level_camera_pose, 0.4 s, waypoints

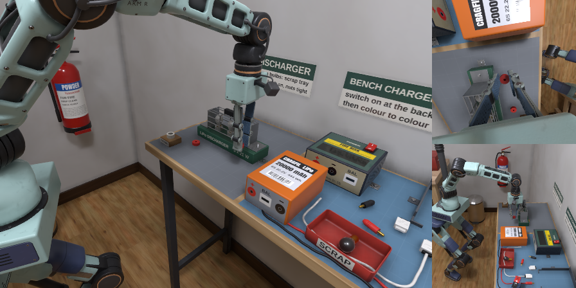R 80 334 613, 0 100 0, -63 0 -78, 24. Base. Camera 417, 1 49 87, 100 -3 0
R520584403500600500437500422024 B500500500

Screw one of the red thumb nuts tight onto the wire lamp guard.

R532583409500600500457500410018
